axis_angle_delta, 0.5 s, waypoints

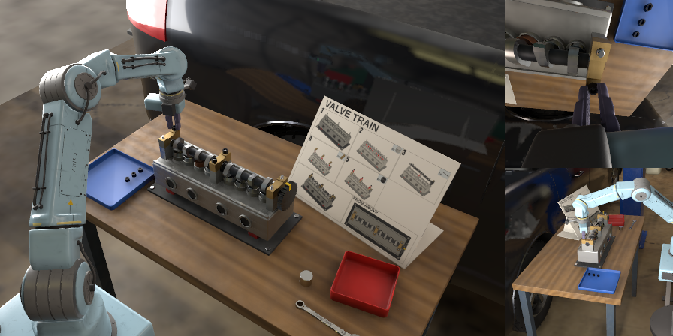R 627 196 194, 0 -1 -100, -35 94 -1, 12. Base. Camera -224 -666 1030, 63 44 -64, 57 -82 0

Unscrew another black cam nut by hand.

position: 0.3 0.5 0.0; rotation: 0.00 0.01 1.00 63.0; gripper: 0.0
base: 0.0 0.0 0.0
